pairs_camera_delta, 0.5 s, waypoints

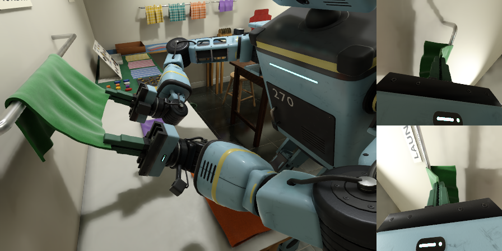R -222 -89 543, -85 -23 -48, -43 82 38, 3. L -148 31 364, -84 -22 -49, 43 -81 -38, 3. Base. Camera 1349, -5 -82 -56

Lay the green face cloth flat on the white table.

R: position x=+97 y=-81 z=-4 rotation rx=+10.8 ry=+16.7 rz=-27.5 grip=+1 | L: position x=+105 y=-75 z=-13 rotation rx=+10.8 ry=+17.1 rz=-27.4 grip=-3 | base forward=+0 left=+0 turn_left=+0.0
